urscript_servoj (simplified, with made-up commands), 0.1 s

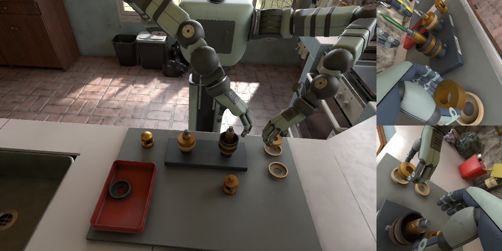R joints 130 10 52 94 20 -19 -55, 503 64 161, 0 -1 -100, 43 90 0, 68, tips 12 -1 105, 18 79 106, 3 80 105, -11 80 102. L joints 124 60 50 112 37 -19 -97, 463 210 82, 0 -1 -100, -43 90 -1, 47, tips 13 -10 105, 18 -70 105, 3 -70 106, -11 -64 102. Torso joints 781. Base. Camera 994 -29 610, -73 -5 -69, -8 100 1
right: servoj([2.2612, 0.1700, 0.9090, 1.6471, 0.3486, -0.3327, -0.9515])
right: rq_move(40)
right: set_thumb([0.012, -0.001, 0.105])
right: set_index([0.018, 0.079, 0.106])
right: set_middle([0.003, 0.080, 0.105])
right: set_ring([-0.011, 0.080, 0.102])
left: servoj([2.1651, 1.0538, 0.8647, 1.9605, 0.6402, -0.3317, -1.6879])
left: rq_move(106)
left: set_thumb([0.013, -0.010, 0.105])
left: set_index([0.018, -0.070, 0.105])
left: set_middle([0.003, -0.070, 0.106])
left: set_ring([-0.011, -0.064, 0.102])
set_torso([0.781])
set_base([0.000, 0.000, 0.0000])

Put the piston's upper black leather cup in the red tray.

right: servoj([2.2603, 0.1713, 0.9090, 1.6474, 0.3466, -0.3308, -0.9517])
right: set_thumb([0.013, -0.001, 0.105])
right: set_index([0.018, 0.080, 0.106])
left: servoj([2.1567, 1.0832, 0.8375, 1.9530, 0.6337, -0.3324, -1.7358])
left: rq_move(153)
left: set_thumb([0.014, -0.027, 0.102])
left: set_index([0.017, -0.059, 0.104])
left: set_middle([0.003, -0.063, 0.105])
set_base([0.000, 0.000, 0.0001])
